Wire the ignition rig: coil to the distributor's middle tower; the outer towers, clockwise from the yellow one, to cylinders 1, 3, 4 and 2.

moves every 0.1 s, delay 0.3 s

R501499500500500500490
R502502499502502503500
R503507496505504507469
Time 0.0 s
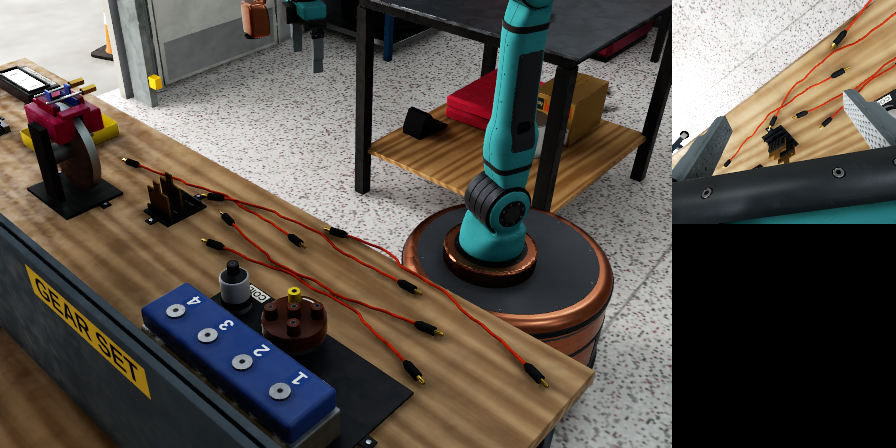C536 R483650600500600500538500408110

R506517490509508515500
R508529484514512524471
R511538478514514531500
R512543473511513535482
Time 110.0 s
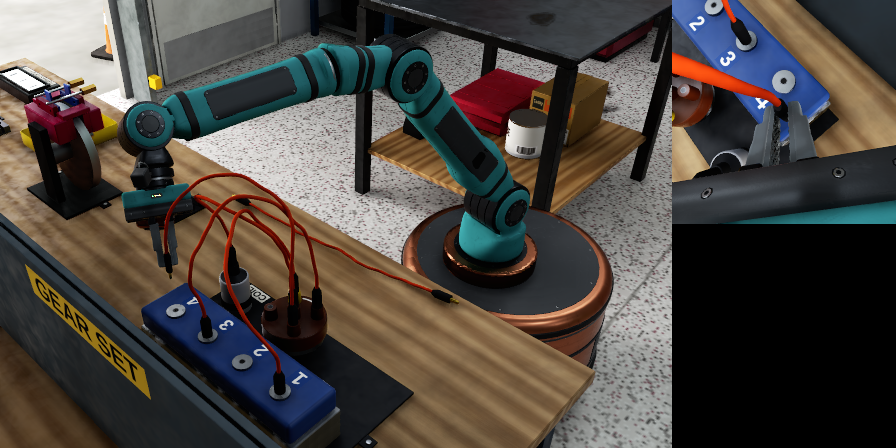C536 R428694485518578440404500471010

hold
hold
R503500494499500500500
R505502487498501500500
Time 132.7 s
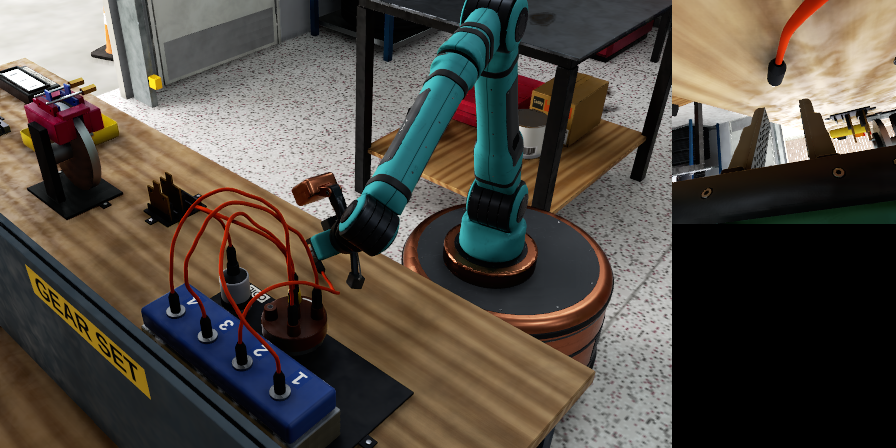C536 R489723535460569561416500445030

R500520501
R500522501
R500519501
R501513501
R501507501
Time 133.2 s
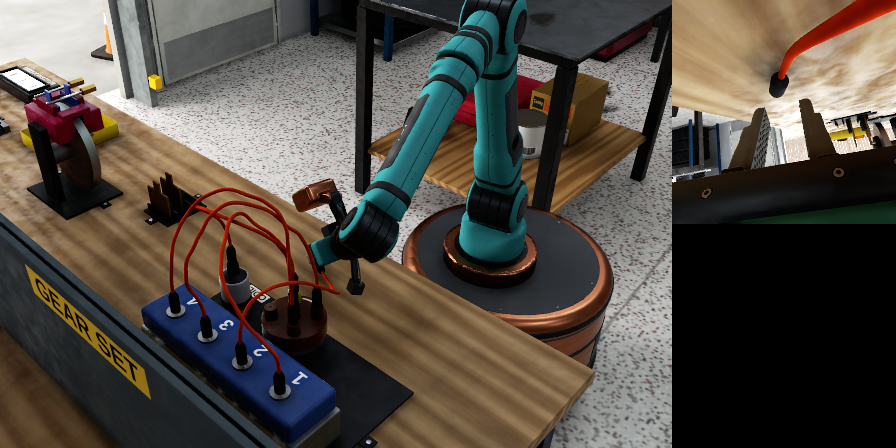C536 R489727535460569561416500445030

hold
hold
hold
R500498501500500500470
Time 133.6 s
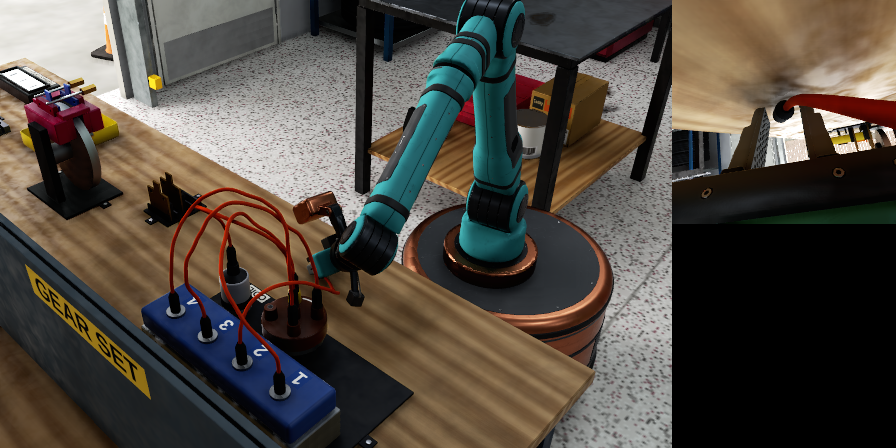C536 R489733535460569561416500445030

hold
hold
hold
hold
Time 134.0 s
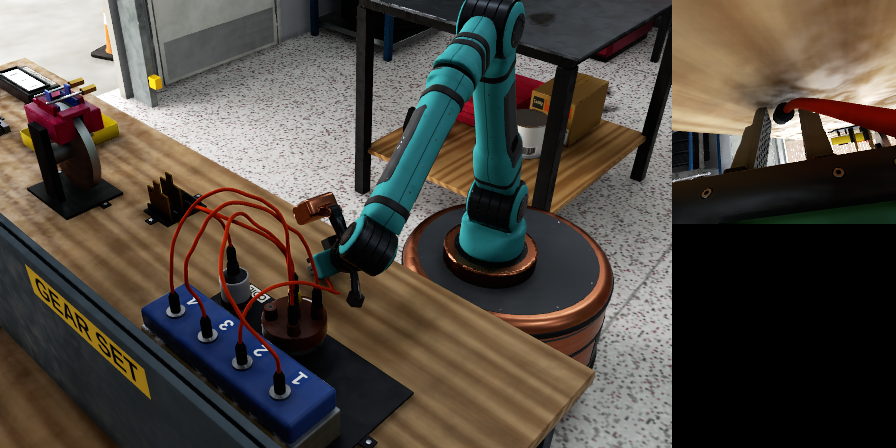C536 R489733535460569561416500445020

hold
R500493501499500500500
R500486500496501499500
R498473498487504496500
R496463495475507494500
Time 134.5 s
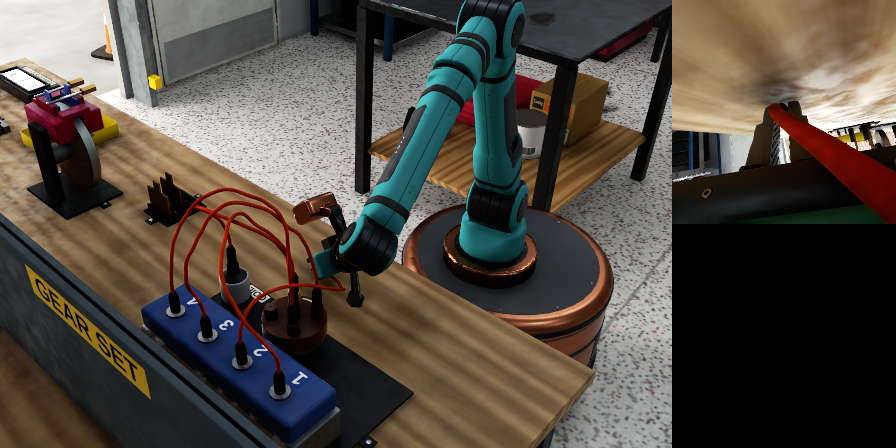C536 R489733535460568561416500445010

R493458492463511492500
R492460489455514491500
R490463486451517491500
R488464483450519492500
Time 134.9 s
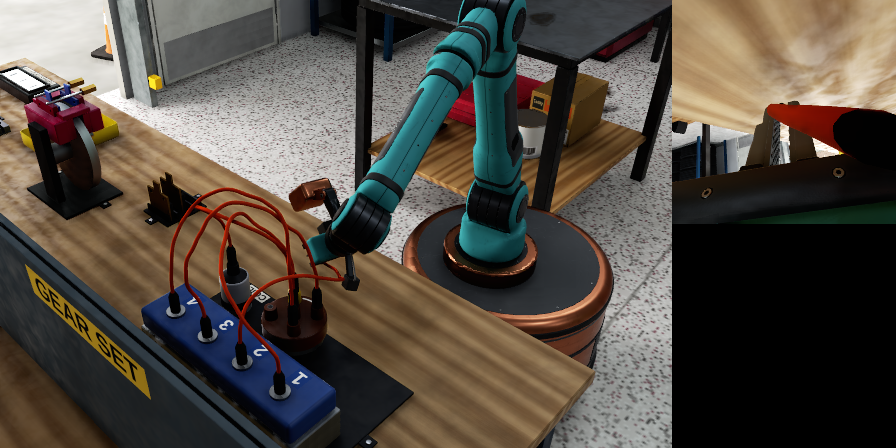C536 R488723533468582547413494451010

R486463480451522492500
R483461475452524492500
R480462464456524491500
R478465452462521490500
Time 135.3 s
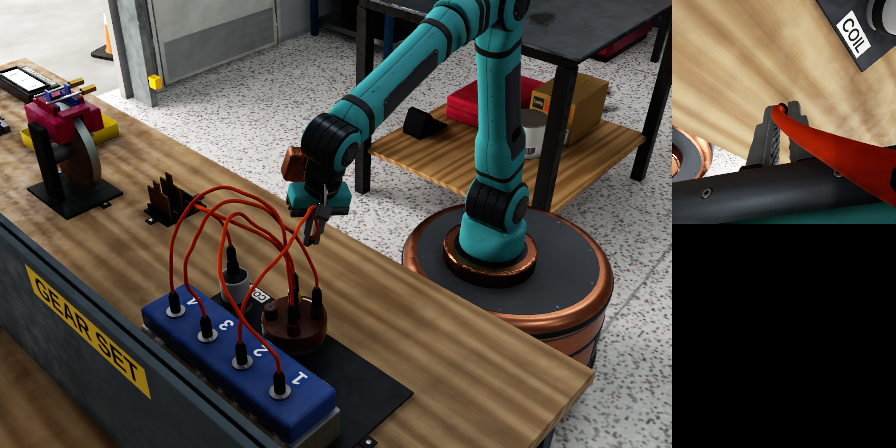C536 R484710527485599494403484480010

R479474441474513491500
R483483436485504494500
R488495439494498498500
R492503449498497500500
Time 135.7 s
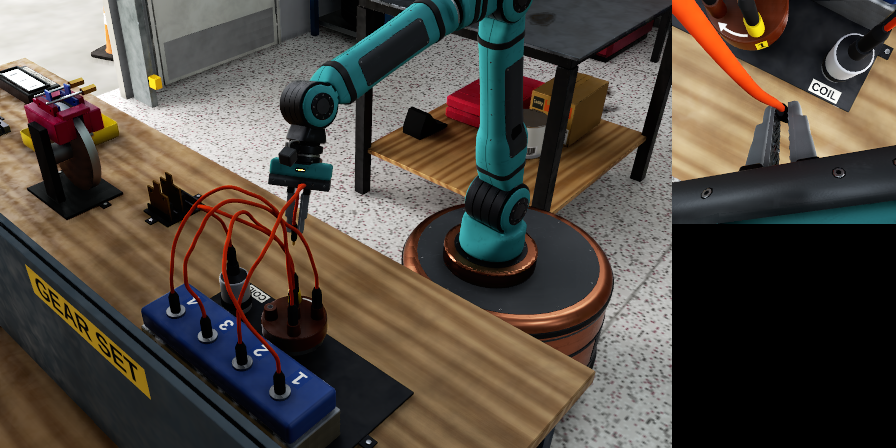C536 R477696513488585448401496515010

R496506465
R498506480
R500502492
R500500498500499500500
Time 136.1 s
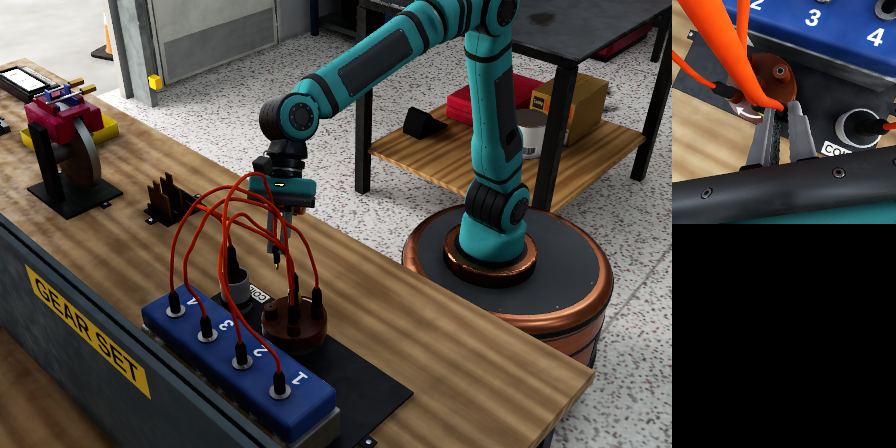C536 R472695491491581442401500515010

hold
hold
R501499501
hold
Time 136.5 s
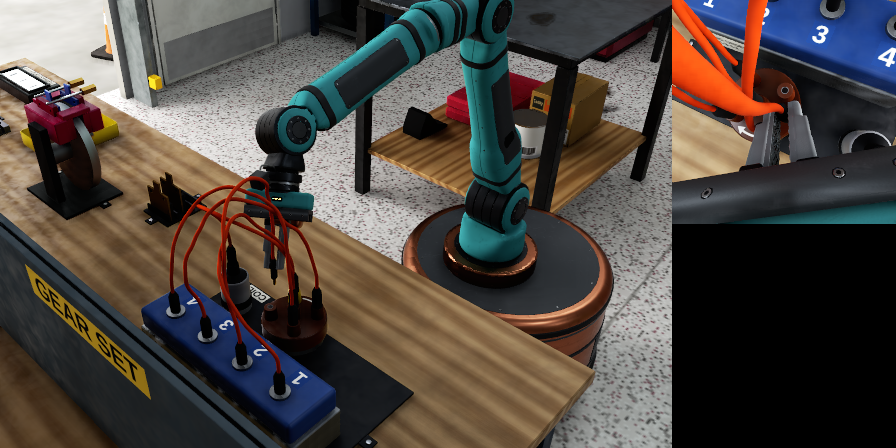C536 R472696487491581441401500514010

hold
R501499501
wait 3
R499499494499500500500
R498501487498500500500
R497504481
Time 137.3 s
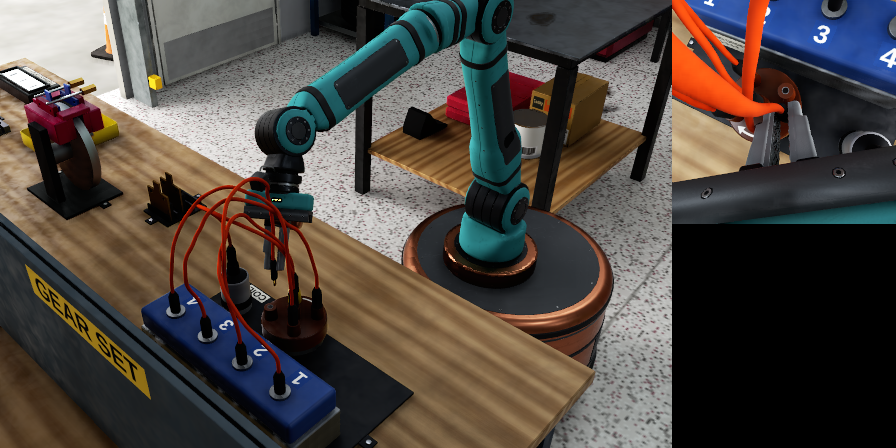C536 R472696487492581441401500514010

R497505481
R497505486
R499506492
R500506497
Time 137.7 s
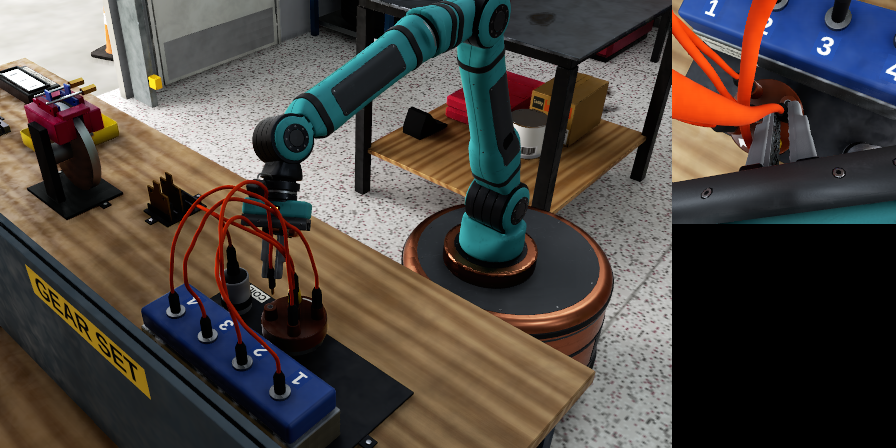C536 R471698481492580440401500514010

R501507500
R500506501500493501500
R500505501500485501500
R500505501500480500500
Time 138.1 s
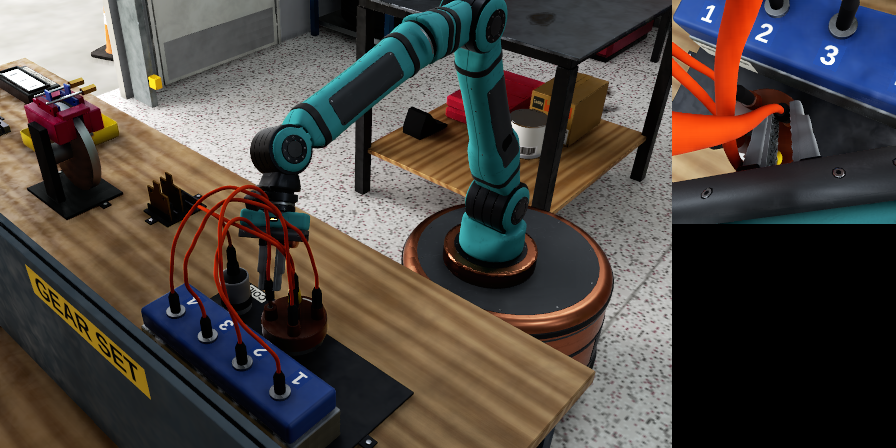C536 R471701478492580440401500514014

R501506501500480499500
R501506501500483500500
R501508501500487500500
R501509501501492500500
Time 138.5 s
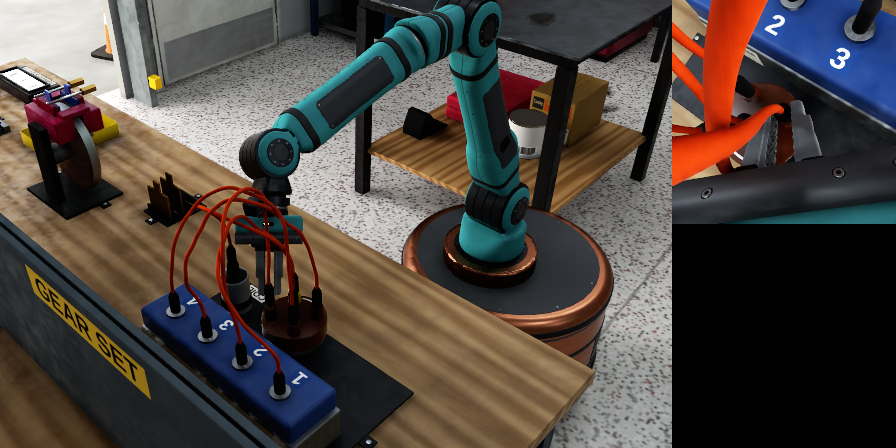C536 R471703478503579439400500495015

R501511501502496500500
R501512500503499500500
R501513500
hold
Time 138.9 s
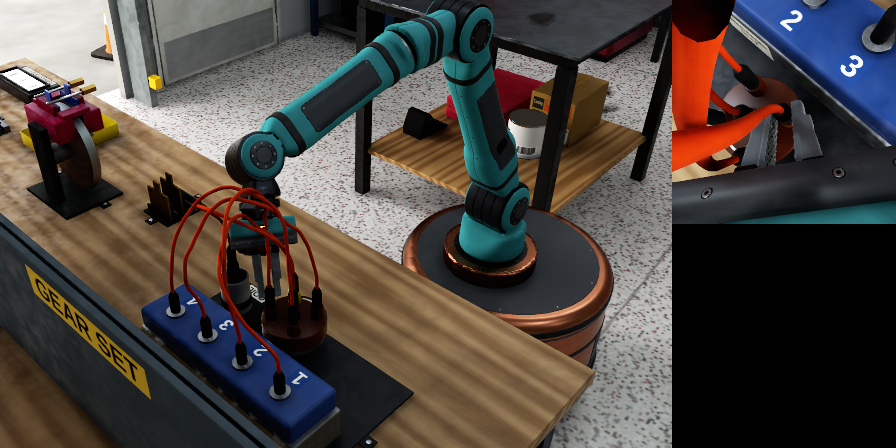C536 R471704478512579440402499480016

hold
R501510501503500500500
R501510500
hold
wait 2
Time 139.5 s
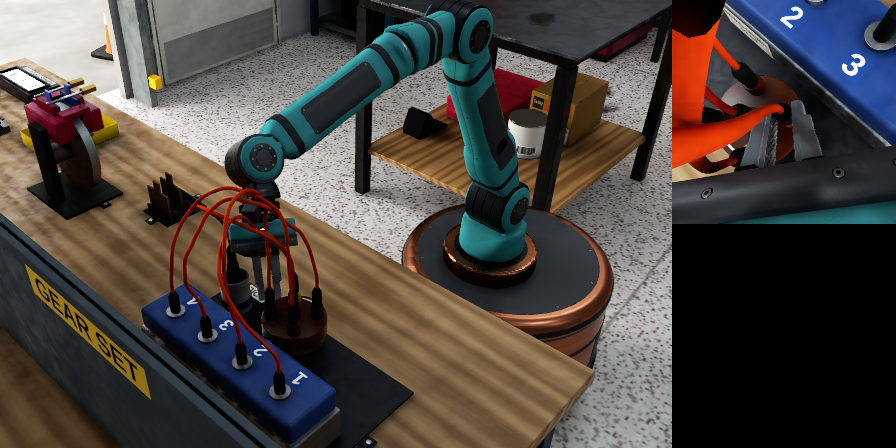C536 R471705478512580441402499480016

hold
hold
R501503501501500500500
R501497501500500499500
R501496501
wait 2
R501495502
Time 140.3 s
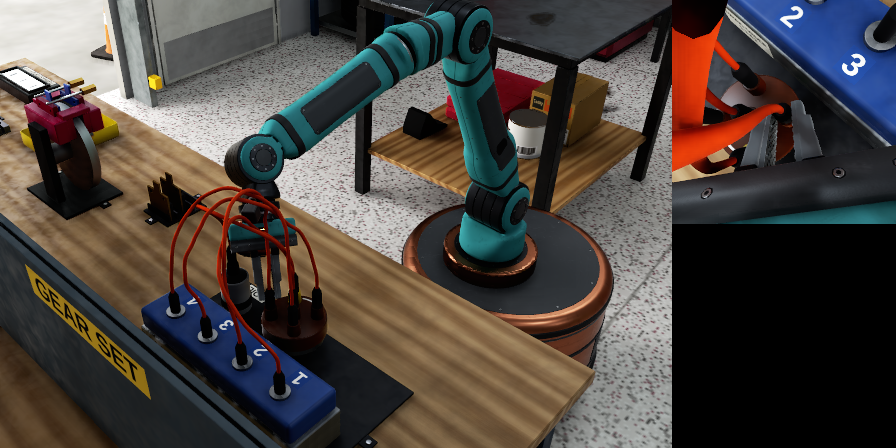C536 R471705478512580441402500480016

R501494502499500500500
hold
hold
R501498502500500500500
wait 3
R500498501500500500500
hold
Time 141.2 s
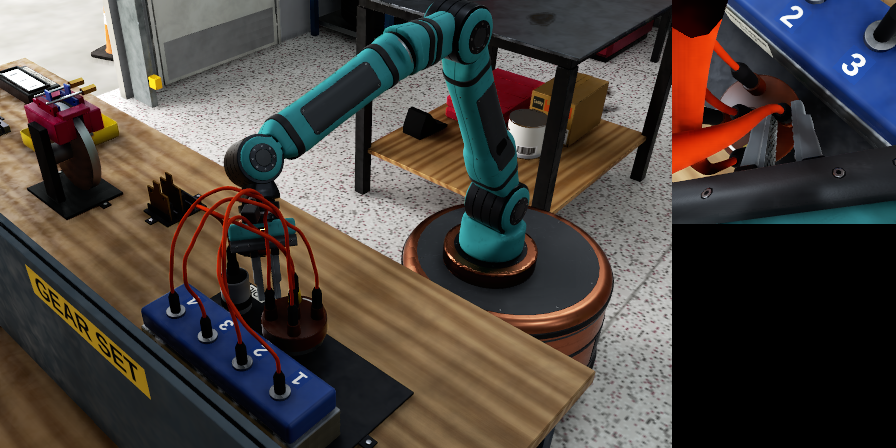C536 R471705478512580442402500480016

hold
hold
R501498501500500500511
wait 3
R500499502499500500500
R500496507
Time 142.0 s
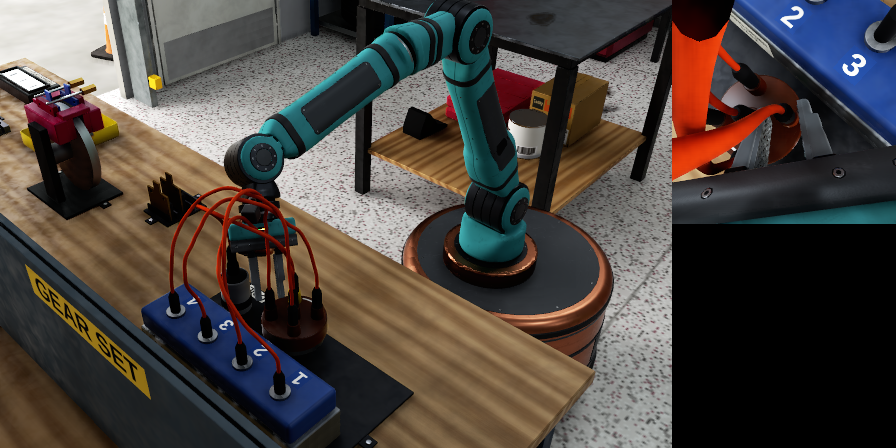C536 R471705478512580442402500480027

R499494513
R500492524499500500503
R501493534500500500507
R505494542
R508495546500500500506
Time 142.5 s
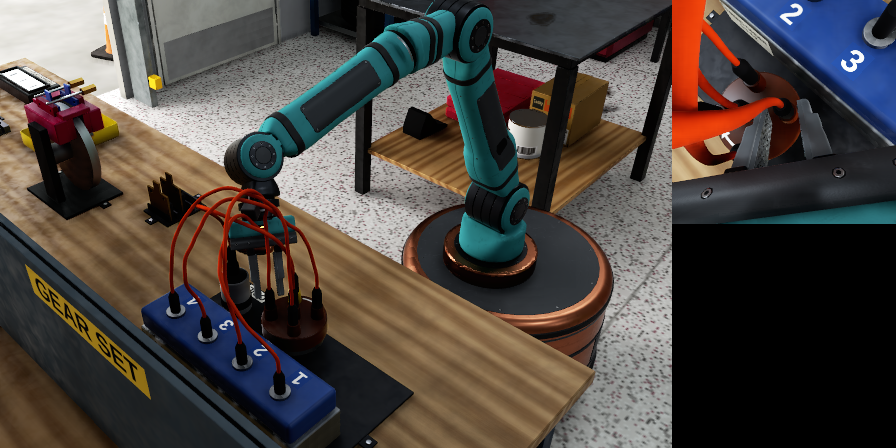C536 R470704481512580441402500480027

R512495548
R515495549500499500507
R517495547
R517496543500500500503
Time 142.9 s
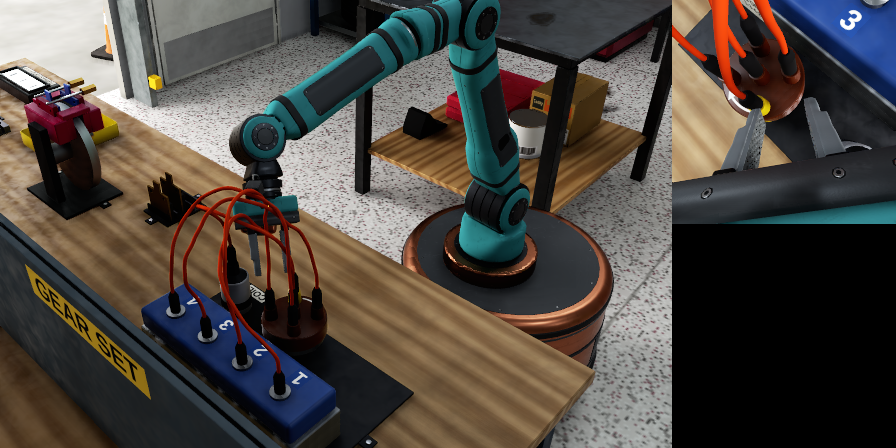C536 R472703496512580441402500480040

R514497533
R511497522
R505498511
hold
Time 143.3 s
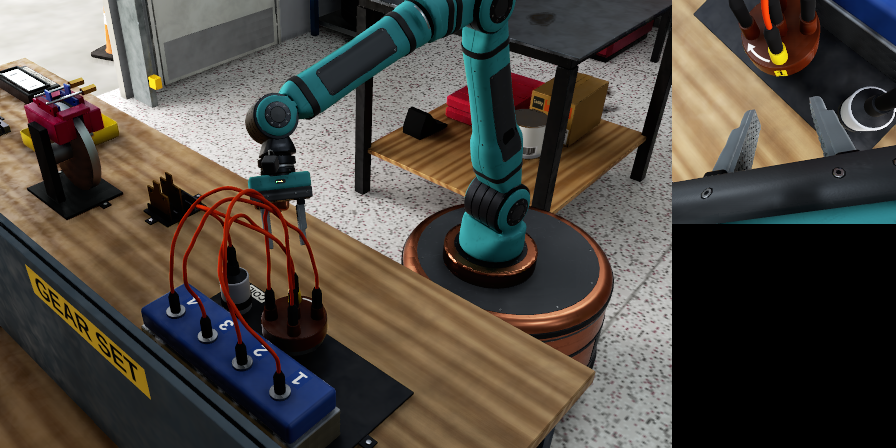C536 R477701512512579440402500480050

hold
R501499501
hold
hold
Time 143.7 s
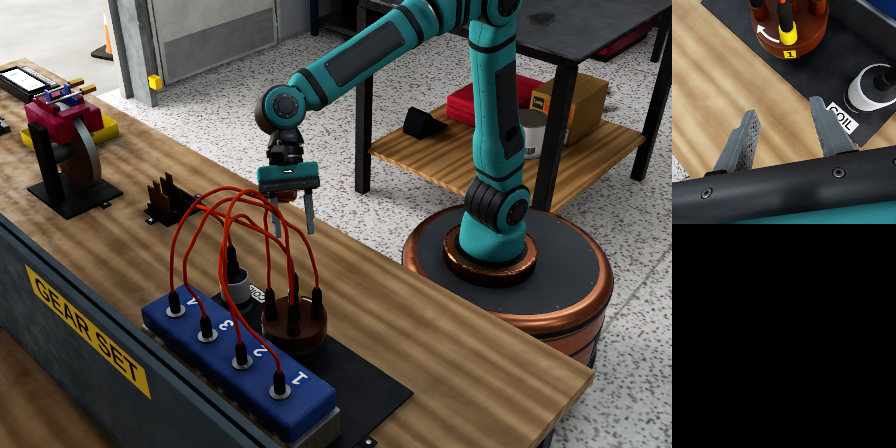C536 R479701517512579440402500480050

hold
hold
hold
hold
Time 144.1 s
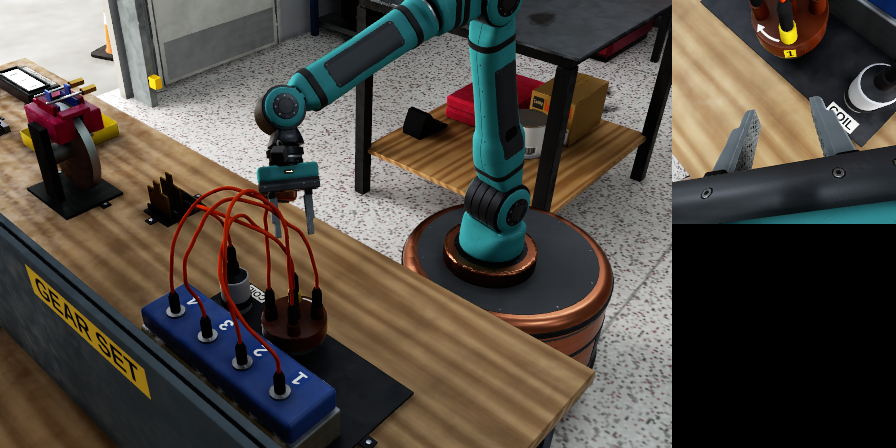C536 R480701517512579440402500480050

hold
hold
hold
hold
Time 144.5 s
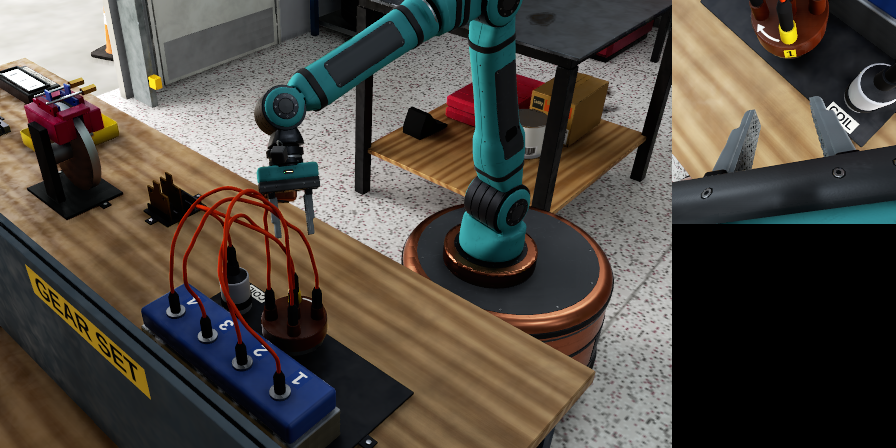C536 R480701517512579441402500480050

done
